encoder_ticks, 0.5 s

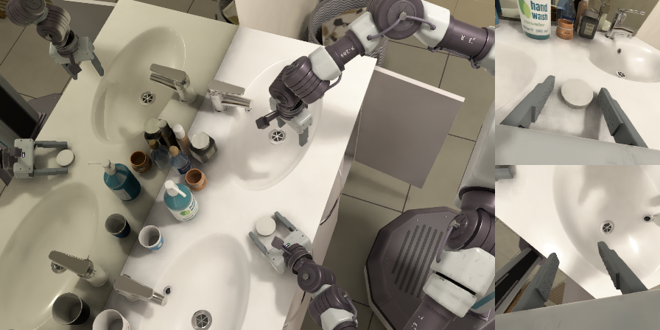R joints 118 -9 -126 71 -59 38 -77, 560 42 979, 0 0 -100, 93 -36 0, 70. L joints 24 73 -63 117 12 -16 -117, 537 278 871, 84 -40 -37, -43 -90 0, 78. Torso joints 692. Camera 236 623 2223, 28 -32 -90, -89 -45 -12
3386,1946,613,2854,1376,2481,1169,70,2326,2882,1328,3385,2184,1865,717,78,692

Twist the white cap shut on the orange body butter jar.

3386,1946,613,2854,1376,2481,1169,70,2327,2882,1328,3383,2182,1866,719,39,692
